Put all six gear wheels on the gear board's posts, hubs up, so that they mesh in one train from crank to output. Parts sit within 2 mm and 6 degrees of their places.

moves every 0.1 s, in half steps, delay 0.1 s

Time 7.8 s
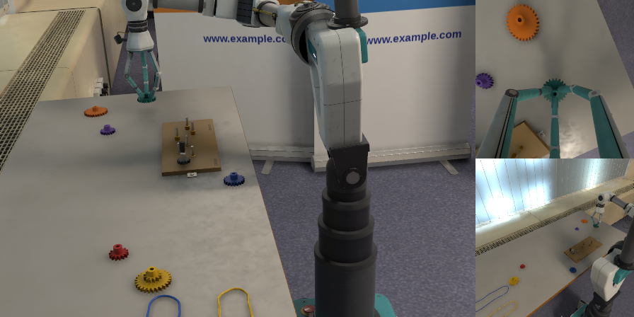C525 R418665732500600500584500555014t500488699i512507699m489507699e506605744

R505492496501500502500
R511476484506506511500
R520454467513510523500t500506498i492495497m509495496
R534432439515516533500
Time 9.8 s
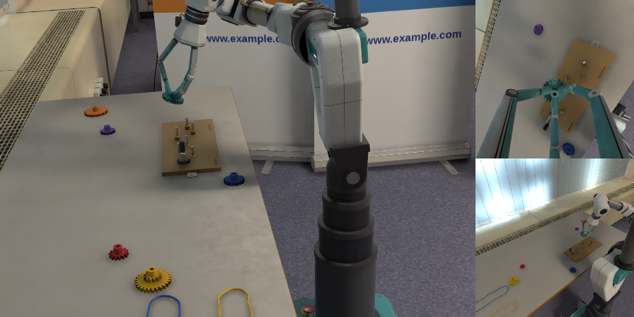C525 R451640655467594500594533498013t500487699i512506699m489506699e493601737

R547522384486522475500e414478430
R538532401493522470500e427482437
R528540421496520468500e442498444
R517538449500518467500
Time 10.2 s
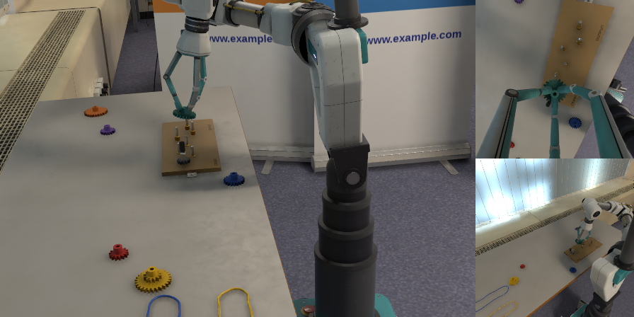C525 R459644636481598497597518484013t500487699i512506699m489506699e476597724

R508534474501514472500i491495497
R502524489503510478500e491512492
R499518496502506483500e500502500
R500510497502504489500e504490502
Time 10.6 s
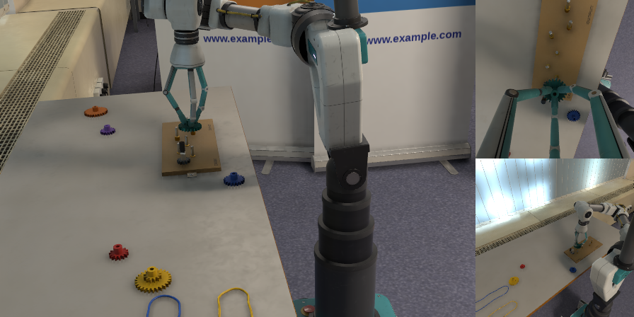C525 R461650632497600499597503476013t500487699i511506699m489506699e470599718

R502506496e506488505
hold
hold
hold
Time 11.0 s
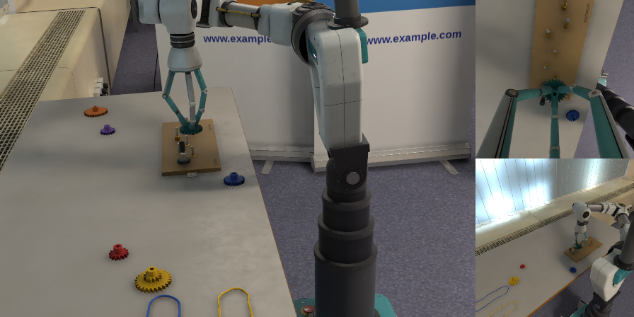C525 R461652632501600499597499475013t500487699i511506699m489506699e470597718

hold
R500522513502500499500
R498546524
R498556524
R501548514
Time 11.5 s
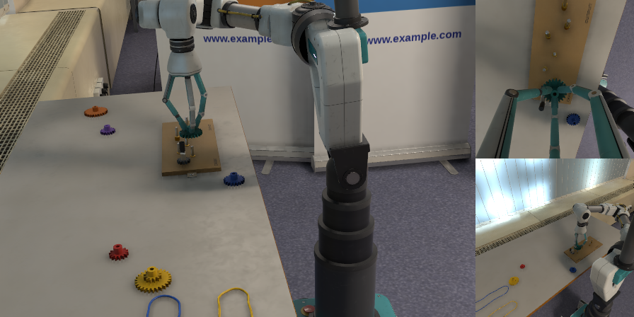C525 R461656634501600500597499475013t500487699i511506699m489506699e471599719

R502536503501498502500
R502528499
R502522499
R502520499
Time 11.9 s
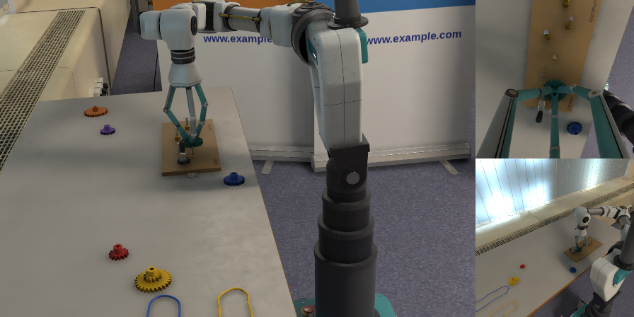C525 R460663635501600500597499475013t500487699i511506699m489506699e473602721

R503518498
R503518498
R503518498
R502518499i492494497
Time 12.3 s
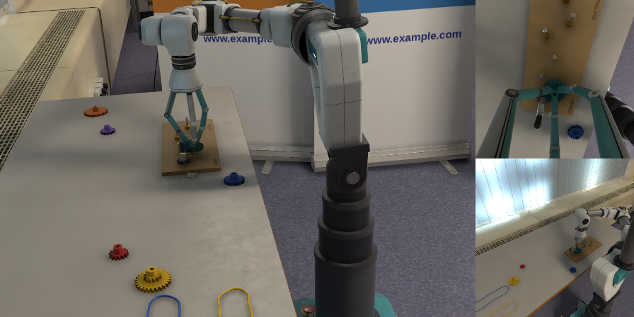C525 R460666635501600500597499475013t500487699i511506699m489506699e473604721

R502512499
hold
hold
hold
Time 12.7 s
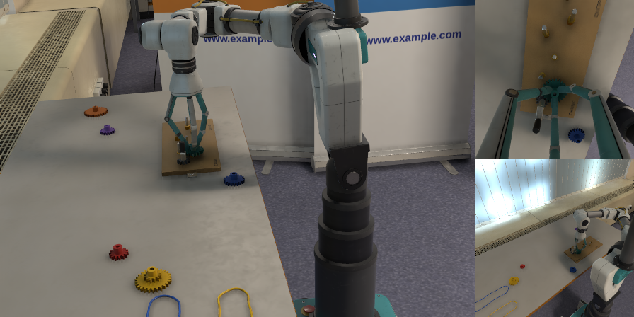C525 R460668635501600500597499475013t500487699i512506699m489506699e473605722

R503500498500498500500
R503502498500496500500
R503506498
R502510499
R502512499
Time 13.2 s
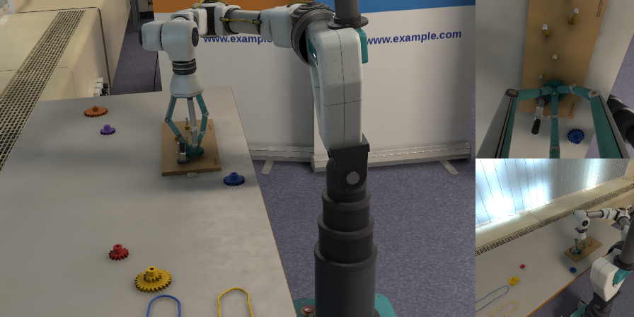C525 R460669635501600500597499477013t500487699i512506699m489506699e473606722

R502512499
hold
hold
hold
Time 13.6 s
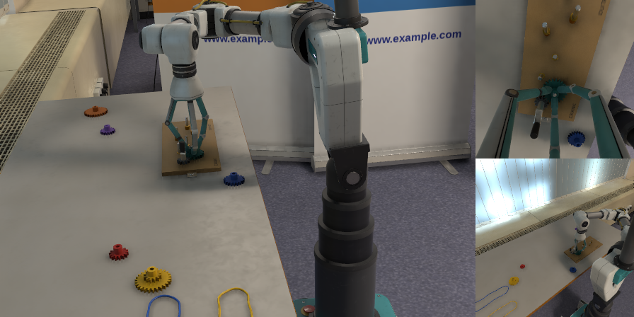C525 R460671635501600500597499477013t500487699i512506699m489506699e474607722

R502502499t500504499i496498499m504497499
R502504499t500501500i500500501m500500501
Rt500499500i501500500m499500500
R503500498t500498500i502501500m499501500
R502478496t500497500i502501500m498501500
R501448494500500503500t500497500i503502500m497502500
R495414484495500516500t500494500i505503500m495503500e501456504
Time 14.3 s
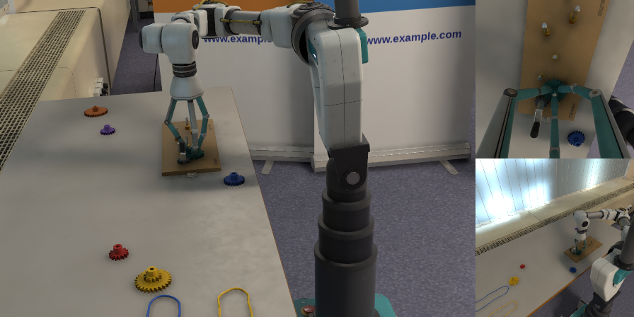C525 R460670635501600500597499477018t500484699i513507699m487508699e474607722

R490394470489502528500i505503500e501444502
R478394449485504539500m497502500
R467404427481504545500t500499500
R455424408480504543500
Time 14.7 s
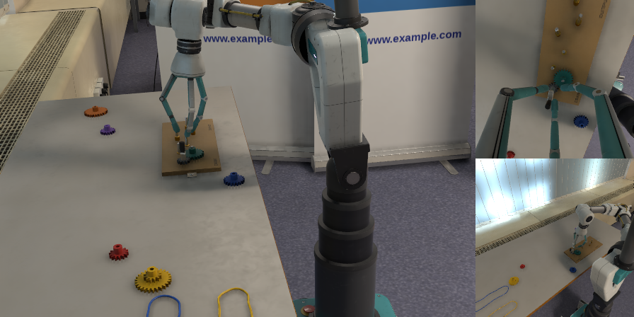C525 R457654630485599494596514475030t500479699i519510699m482510699e472599721

R446440396477504540500
R441458389479504531500t500499500
R436470386480504523500
R433484382482504516500e453500428
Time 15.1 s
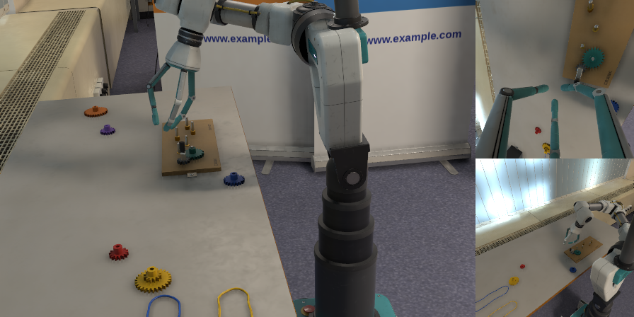C525 R446644612464592484591530470031t500478699i519510699m482511699e465593712

R430498382484504509500e455504424
R432514384486504505500
R432530388487504502500
R442548401488504501500
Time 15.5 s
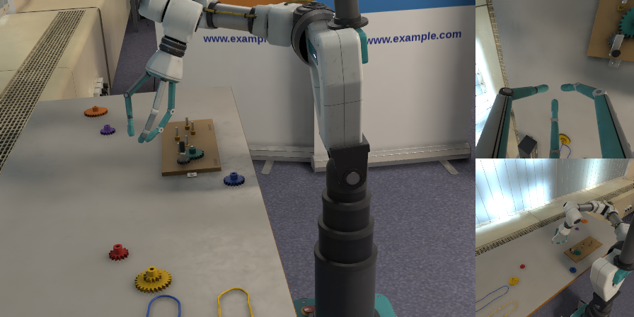C525 R434644593459588477588532466031t500478699i519510699m482511699e456593698

R453564418491502502500
R470572445494502502500
R483570468494502502500
R495550486
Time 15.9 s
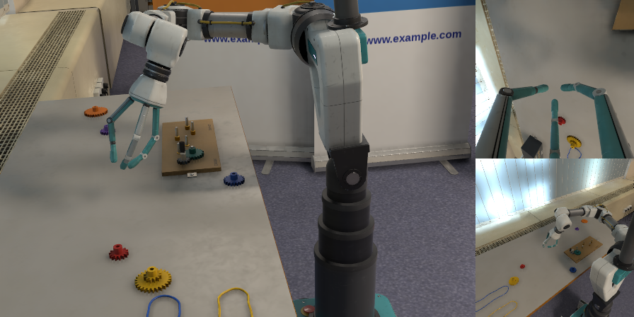C525 R426654580459587474588530463031t500478699i519510699m482511699e452600687

R501526494
hold
hold
hold
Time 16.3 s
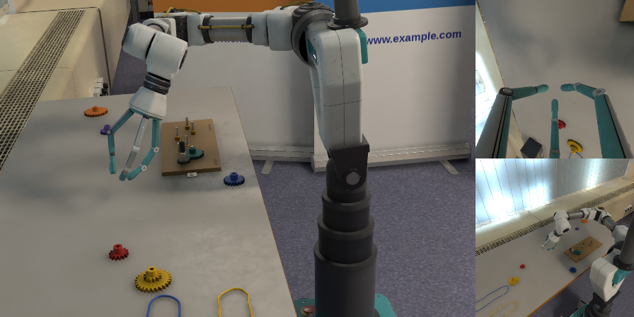C525 R425659578458587472587530462031t500478699i519510699m482511699e452604686

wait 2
B500503500
B499513500
B497527500
B495541500
